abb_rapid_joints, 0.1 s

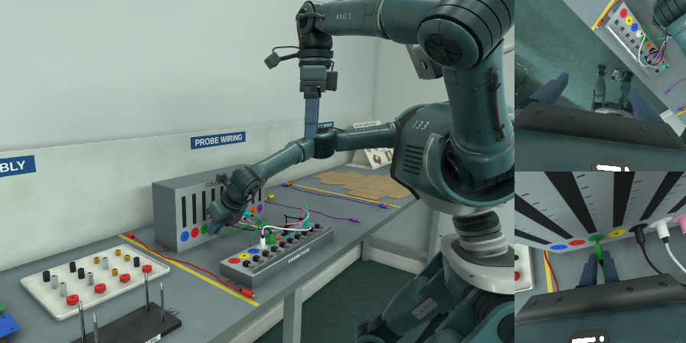R joints 85 -10 -108 45 -119 74 -85, 641 8 54, 51 -29 -81, -49 -87 0, 13. L joints 151 44 -119 105 134 -97 53, 362 206 377, 0 0 -100, 0 -100 0, 110. Torso joints 357. Base. Camera 328 935 450, 19 -96 -22, -98 -20 1
T_ROB_R: MoveAbsJ [85.1,-9.9,-108.0,45.1,-118.5,73.9,-85.4], vmax, fine, tool0;
T_ROB_R: g_MoveTo 12.5;
T_ROB_L: MoveAbsJ [151.1,44.2,-118.6,105.1,133.7,-97.5,52.8], vmax, fine, tool0;
T_ROB_L: g_MoveTo 110.0;
Set_torso [356.6];
Set_base [0.0,0.0,0.0];

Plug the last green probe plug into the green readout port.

T_ROB_R: MoveAbsJ [84.4,-10.9,-107.9,40.6,-118.1,72.2,-88.5], vmax, fine, tool0;
T_ROB_R: g_MoveTo 0.0;
T_ROB_L: MoveAbsJ [150.9,44.1,-118.6,104.9,133.7,-97.5,52.7], vmax, fine, tool0;
Set_base [0.1,0.0,0.0];
